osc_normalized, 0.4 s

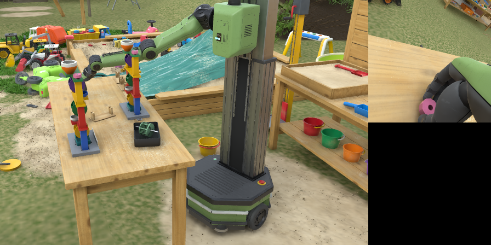R 607 -578 15, 0 0 -100, 53 -85 0, 22, tips 15 29 124, 22 65 125, 4 66 126, -13 60 122. Base. Camera 1551 1248 776, -62 -66 -42, -73 68 1

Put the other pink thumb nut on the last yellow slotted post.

[-0.003, 0.001, 0.125, 0.000, 0.000, 0.000, 0.86, 0.000, 0.000, 0.000, 0.000, 0.000, 0.000, 0.000, 0.000, 0.000, 0.000, 0.000, 0.000, 0.000, 0.000, 0.000]
